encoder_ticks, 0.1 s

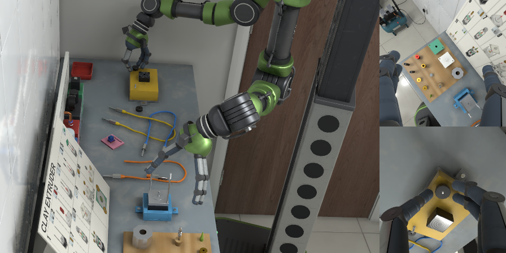R joints 7 13 69 36 -66 107, 567 -223 65, -2 -4 -100, -56 -83 4, 30, tips 0 -24 145, 12 23 147, -12 23 146. L joints 80 -12 127 47 -92 74, 248 583 285, 23 51 -83, 91 -42 0, 126, tips 0 75 145, 12 -74 147, -12 -74 147. Torso joints 845. Base. Camera 91 1661 1281, 10 -79 -60, -97 -21 12
2125,2195,2828,2461,1292,3264,30,0,-24,145,12,23,147,-12,23,146,2956,1906,3493,2583,1000,2893,126,0,75,145,12,-74,147,-12,-74,147,845,0,0,2048

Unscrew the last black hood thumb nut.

2125,2196,2825,2461,1294,3261,30,0,-24,145,12,23,146,-12,22,147,2956,1906,3493,2582,1000,2893,126,0,75,145,12,-74,147,-12,-74,147,845,0,0,2048
